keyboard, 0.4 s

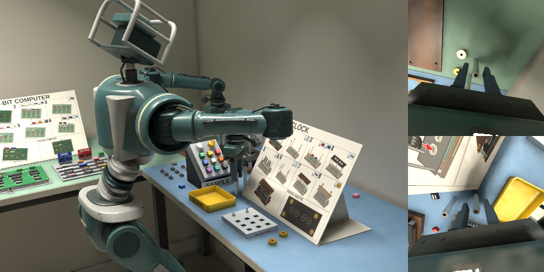R 78 646 1679, 0 100 0, -43 0 -90, 34. L 32 646 2243, -1 100 0, 87 1 49, 34. Base. Camera 1512, -2 28 96, 100 5 0

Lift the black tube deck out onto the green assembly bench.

R> r20 L> d8 r51 s24 z12
